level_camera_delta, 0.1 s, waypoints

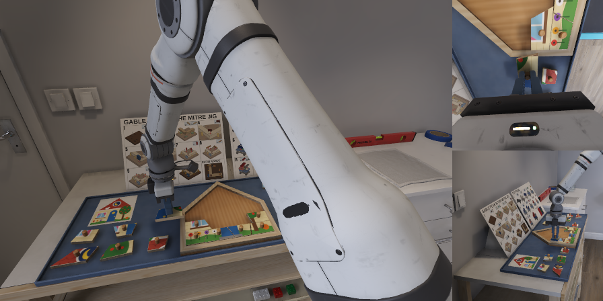R -181 463 497, 0 100 1, 25 1 -97, 11. Camera 548, 0 47 89, 100 1 0

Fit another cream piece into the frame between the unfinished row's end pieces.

R580498499499499500489
